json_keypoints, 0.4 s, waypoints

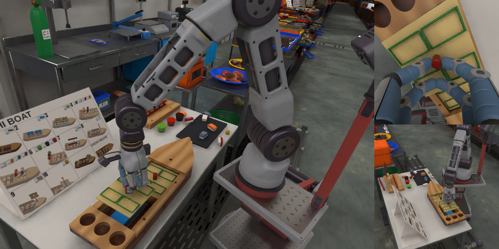R 672 -203 953, -1 0 -100, -16 -99 0, 10, tips 18 -12 146, 18 13 146, -18 5 143, -18 -6 143. Base. Camera 956 265 1507, -62 -59 -52, -73 68 10
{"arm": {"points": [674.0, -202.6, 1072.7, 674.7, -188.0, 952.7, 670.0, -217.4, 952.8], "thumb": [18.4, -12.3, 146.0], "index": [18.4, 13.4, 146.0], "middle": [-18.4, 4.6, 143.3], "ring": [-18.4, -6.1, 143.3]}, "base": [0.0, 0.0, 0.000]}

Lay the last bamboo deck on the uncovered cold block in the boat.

{"arm": {"points": [676.0, -200.8, 1057.1, 676.6, -190.7, 937.1, 673.5, -210.4, 937.1], "thumb": [18.4, 3.3, 138.2], "index": [18.4, -10.6, 134.1], "middle": [-18.4, -11.2, 135.1], "ring": [-18.4, 10.0, 135.1]}, "base": [0.0, -0.1, 0.000]}
